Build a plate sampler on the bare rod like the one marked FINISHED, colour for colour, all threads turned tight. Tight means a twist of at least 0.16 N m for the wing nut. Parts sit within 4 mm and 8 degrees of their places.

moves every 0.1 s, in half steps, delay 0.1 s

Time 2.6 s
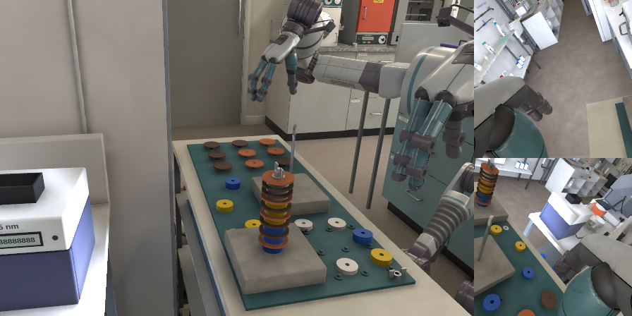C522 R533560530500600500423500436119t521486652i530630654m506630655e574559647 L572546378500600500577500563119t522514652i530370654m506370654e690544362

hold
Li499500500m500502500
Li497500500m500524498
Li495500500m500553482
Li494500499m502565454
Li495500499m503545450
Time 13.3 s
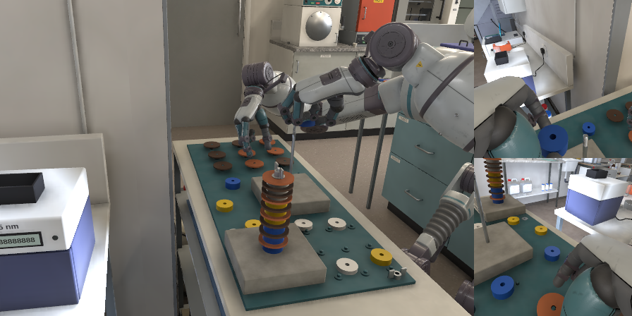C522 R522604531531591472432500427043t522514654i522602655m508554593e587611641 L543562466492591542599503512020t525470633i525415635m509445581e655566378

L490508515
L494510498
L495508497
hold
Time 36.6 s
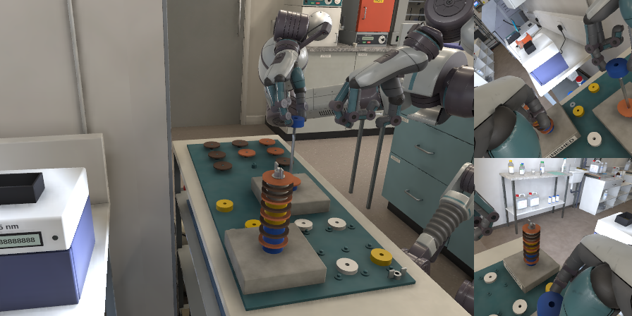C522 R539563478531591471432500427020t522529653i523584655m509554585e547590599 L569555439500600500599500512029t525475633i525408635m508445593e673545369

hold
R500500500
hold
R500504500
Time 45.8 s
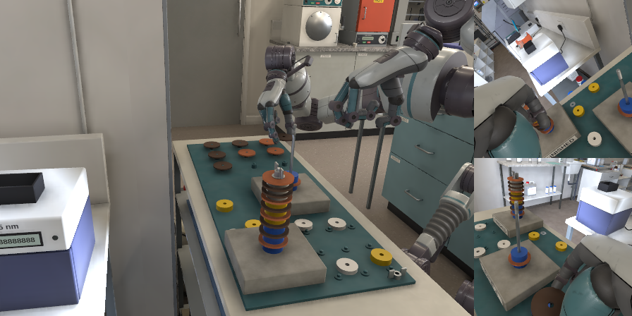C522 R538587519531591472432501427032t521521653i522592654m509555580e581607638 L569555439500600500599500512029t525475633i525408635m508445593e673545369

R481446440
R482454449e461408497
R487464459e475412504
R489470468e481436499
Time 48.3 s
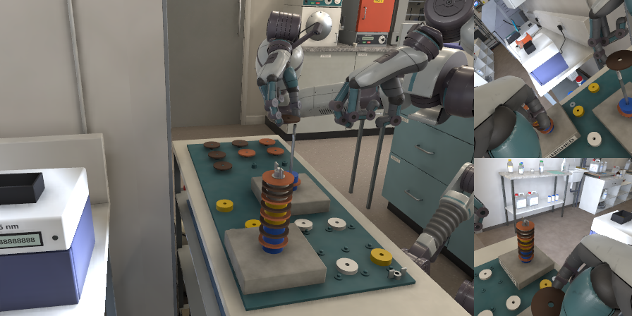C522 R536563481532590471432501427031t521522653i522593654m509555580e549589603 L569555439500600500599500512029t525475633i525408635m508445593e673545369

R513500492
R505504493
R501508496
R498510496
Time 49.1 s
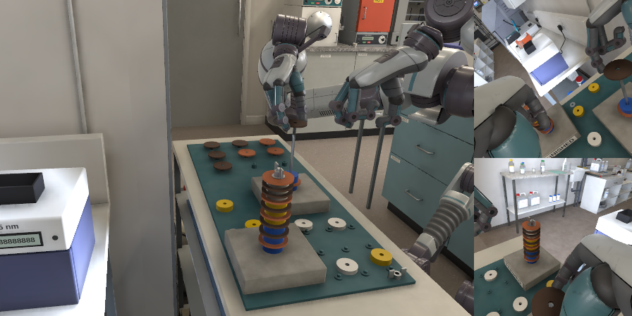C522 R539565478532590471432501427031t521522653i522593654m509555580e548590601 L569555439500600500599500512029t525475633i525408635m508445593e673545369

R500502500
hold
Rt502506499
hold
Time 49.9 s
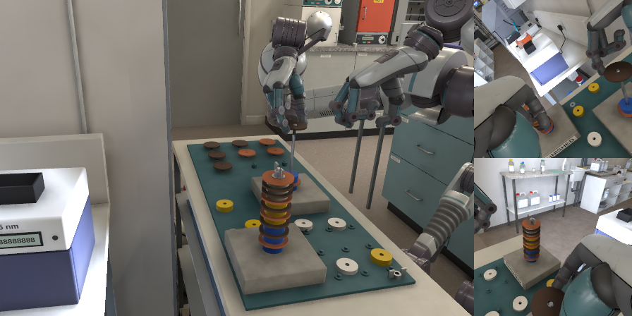C522 R539567478532590471432501427031t523522653i522592654m509555580e549591602 L569555439500600500599500512029t525475633i525408635m508445593e673545369

R500572500
R500580500
R500582500
R500580500
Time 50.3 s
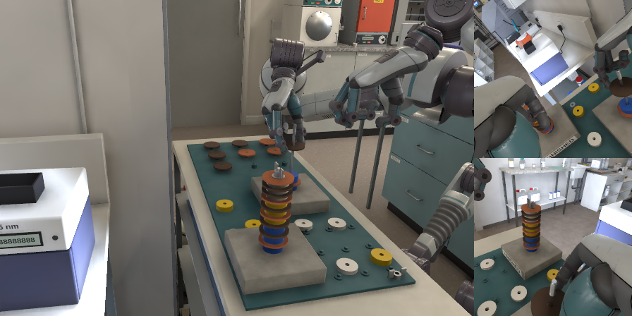C522 R538582478532590471432501427031t523522653i522592654m509555580e553596607 L569555439500600500599500512029t525475633i525408635m508445593e673545369

R500572500t499506500
R500560500
R500544500
R500528500t500505500i500496500
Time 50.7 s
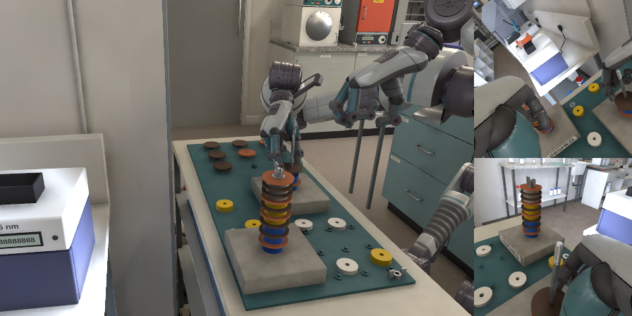C522 R539596478532590471432501427031t522522653i522592654m509555580e559601614 L569555439500600500599500512029t525475633i525408635m508445593e673545369

R500514500t500501500i500499500
Rt501500500i500500499
R500500500t500499500i500501500
Rt500499500
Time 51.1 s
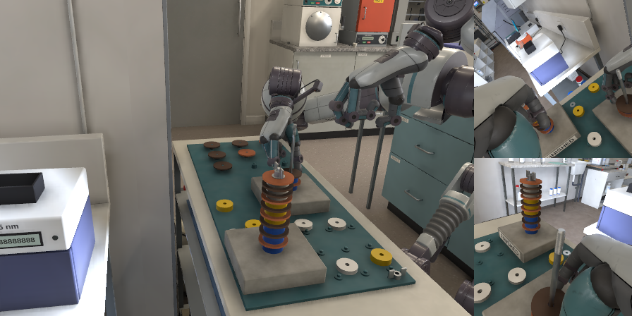C522 R539598478532590471432501427033t522521654i522594654m509555580e559602614 L569555439500600500599500512029t525475633i525408635m508445593e673545369

Rt500499499i500501500
Rt500497500i500502500
Rt500494500i500506500m500499504
Ri500506500m500500507
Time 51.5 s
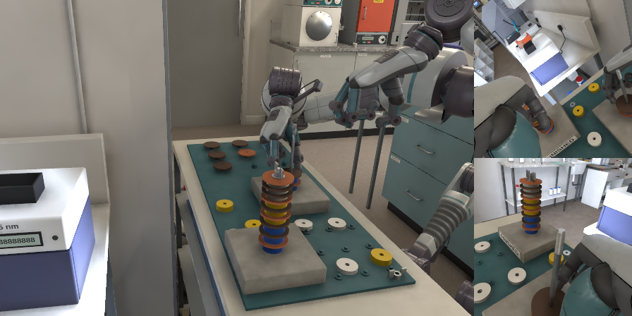C522 R539598478532590471432501427036t522519653i522596654m509555580e559602614 L569555439500600500599500512029t525475633i525408635m508445593e673545369

Rm500500507
Ri500502500m500500507
Rm500499505
Rm500500504
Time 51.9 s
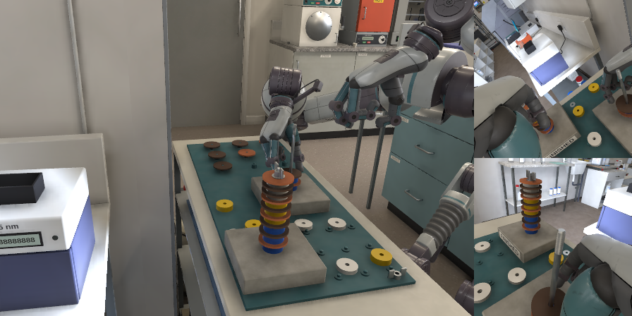C522 R539598478532590471432501427043t522514653i522601654m509555590e559602614 L569555439500600500599500512029t525475633i525408635m508445593e673545369

hold
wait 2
R499500502
R486494512
R472488527
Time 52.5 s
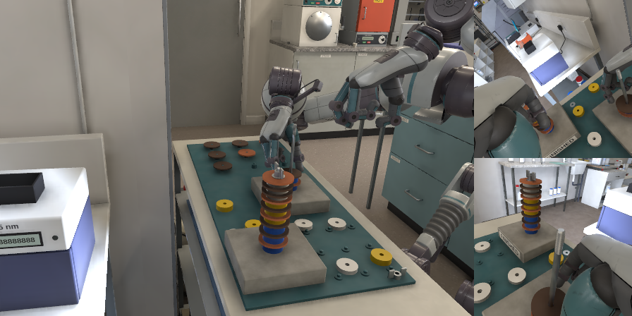C522 R538598478532590471432501427043t522514653i522601655m509555593e559602614 L569555439500600500599500512029t525475633i525408635m508445593e673545369

R457486548
R455488564t500502500i500498500
R473494569t500505500i500495500
R501500564i500495500
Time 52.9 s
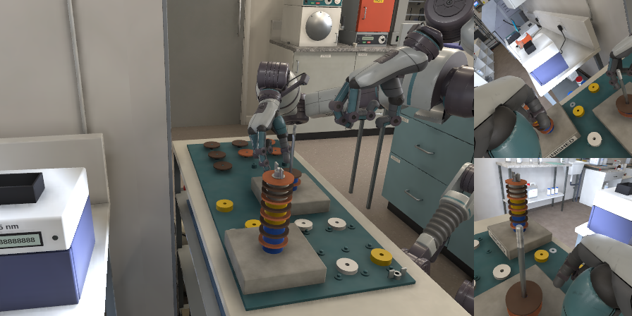C522 R530595490532590471432501427040t522516653i522599655m509555593e563595625 L569555439500600500599500512029t525475633i525408635m508445593e673545369

R519502560502500501500t499504500i500496500e539470566
R523504558t499501500e541510546
R526510557t500505500i501495500m500500498e546558522
R526516560500500500500t500502500i500499500m500499500e553594505
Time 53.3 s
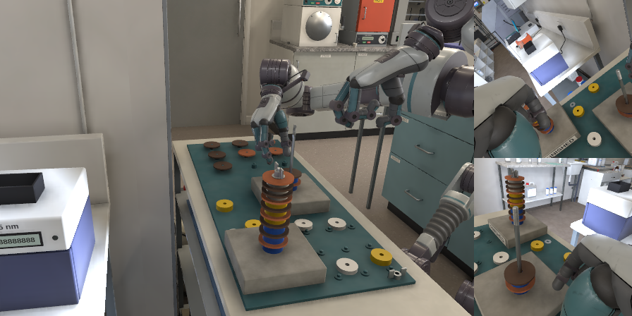C522 R534596501531590471432500427035t521519653i522595655m509555593e570592634 L569555439500600500599500512029t525475633i525408635m508445593e673545369

R522526552t500502500i500498500e553594498
R516542536t500499500i499501500m500500501e546572500
R509542519
R504526505
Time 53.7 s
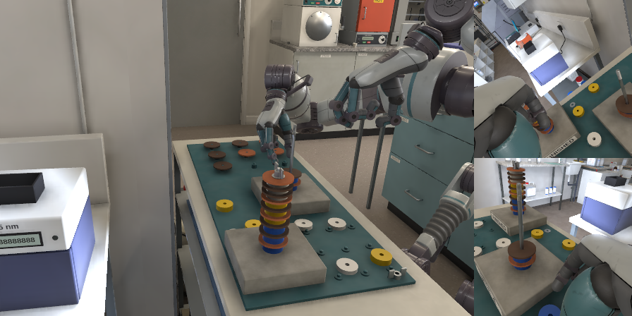C522 R538602510531590470431499427032t521521653i521594655m509554593e580610635 L569555439500600500599500512029t525475633i525408635m508445593e673545369

Ri500501500
hold
hold
R493518493
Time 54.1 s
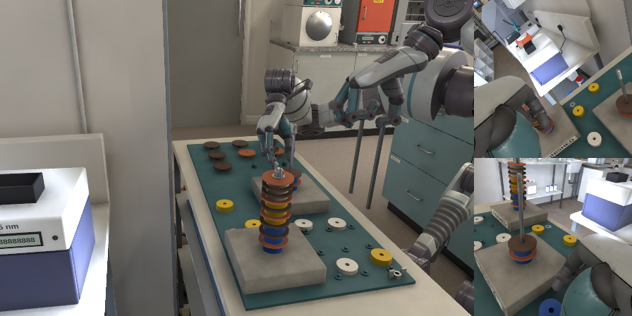C522 R538604511531590471432500427033t521521653i521595655m509554593e582612636 L569555439500600500599500512029t525475633i525408635m508445593e673545369

R488536486
R488544486
R493538493
R500528497
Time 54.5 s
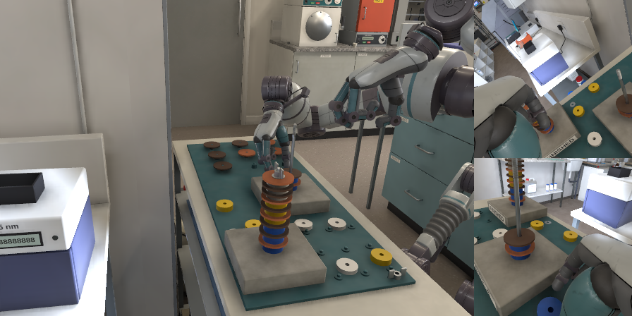C522 R536611508531590471432500427033t521521653i521595655m509554593e582613635 L569555439500600500599500512029t525475633i525408635m508445593e673545369

R500518500
R500510500
hold
hold
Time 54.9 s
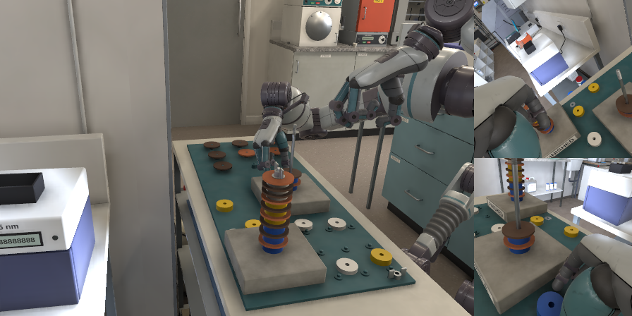C522 R536614508531590471432500427033t521521653i521595655m509554593e584615635 L569555439500600500599500512029t525475633i525408635m508445593e673545369

Rt500502500i500498500
Rt500506500i501495500
hold
Rt500505500i501495500
Rt499505500i500495500
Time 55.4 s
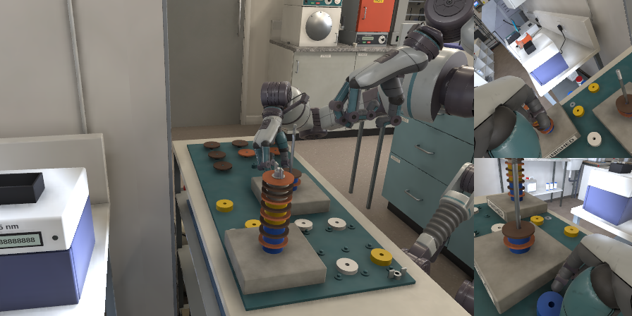C522 R536614508531590471432500427028t522524654i522591655m509554593e584615635 L569555439500600500599500512029t525475633i525408635m508445593e673545369

Ri500495500
Rt499506499i500495500
Rt500503499i500499500
Rt500506499i500496499m500500498
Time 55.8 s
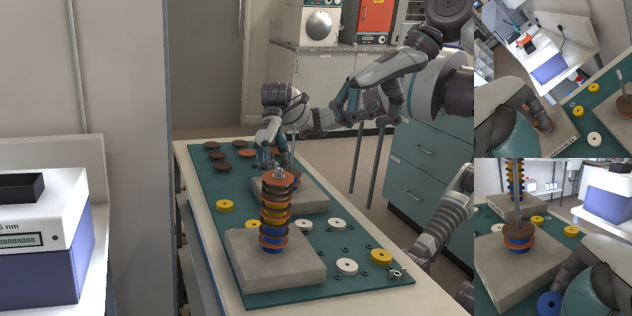C522 R536614508531590471432500427023t522527654i522586655m509554593e584615635 L569555439500600500599500512029t525475633i525408635m508445593e673545369

Rt500504499m500499496
Ri500497499
Rm500500496
R500500500
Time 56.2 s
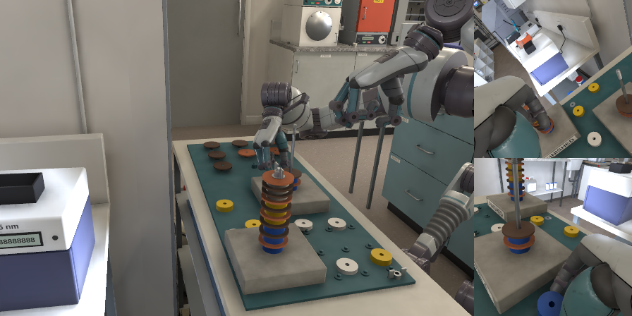C522 R536614508531590471432500427022t522527653i522586655m509554589e584615635 L569555439500600500599500512029t525475633i525408635m508445593e673545369

Rm500501497
hold
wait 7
R500498500
R500488500
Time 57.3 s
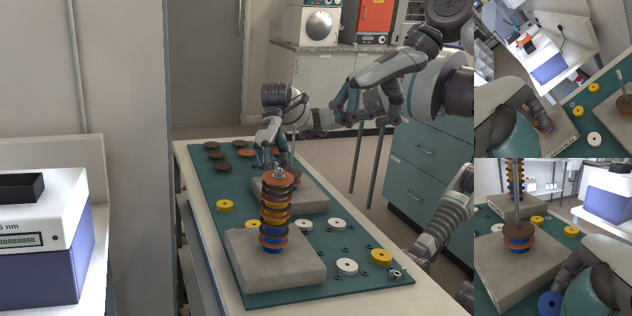C522 R536614508531590471432500427022t522528653i522586654m509555585e584615635 L569555439500600500599500512029t525475633i525408635m508445593e673545369

R500472500
R500446497
R499422492
R494408481e445442484
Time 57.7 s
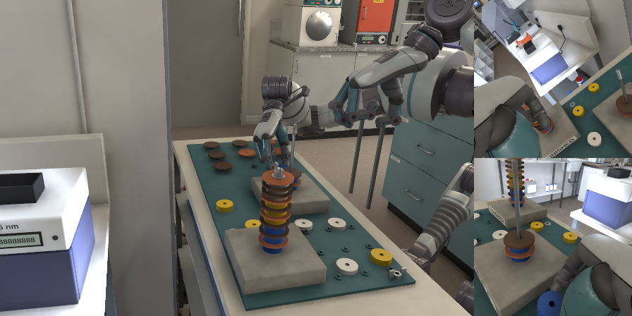C522 R536607508531590471432500427022t522528653i522586654m509555585e582612635 L569555439500600500599500512029t525475633i525408635m508445593e673545369

R491406471
R489412468e442416486
R489420468e449420486
R490426469e455448471
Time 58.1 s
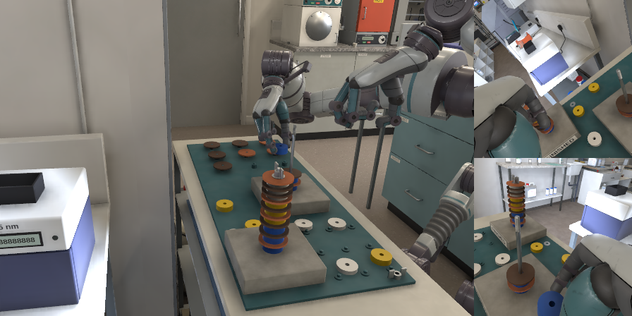C522 R534588502531591472432501427022t521528653i522587654m509555585e570598632 L569555439500600500599500512029t525475633i525408635m508445593e673545369

R489428468e453496438
R489428468e451516420
R488428465e450506418
R489422463
